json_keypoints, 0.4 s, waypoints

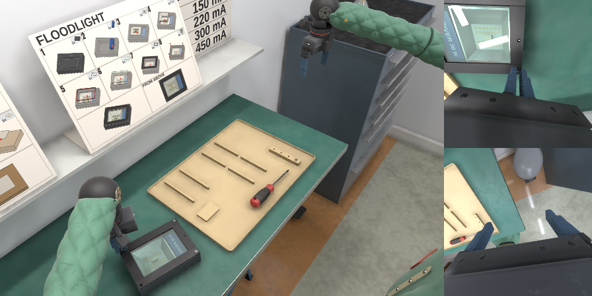R 759 -409 235, 0 0 -100, 0 -100 0, 110. L 704 436 62, 0 0 -100, 32 95 0, 8. Camera 150 557 863, 56 -48 -68, -67 -75 -2
{"right": {"points": [759.2, -408.8, 355.4, 759.0, -344.0, 235.4, 759.0, -474.0, 235.5]}, "left": {"points": [704.3, 436.7, 181.7, 708.8, 449.5, 61.7, 699.8, 423.2, 61.7]}}

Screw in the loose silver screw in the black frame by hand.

{"right": {"points": [758.9, -409.2, 355.6, 758.7, -344.4, 235.5, 758.7, -474.4, 235.7]}, "left": {"points": [704.4, 436.0, 183.3, 714.1, 454.9, 63.3, 694.7, 416.7, 63.4]}}
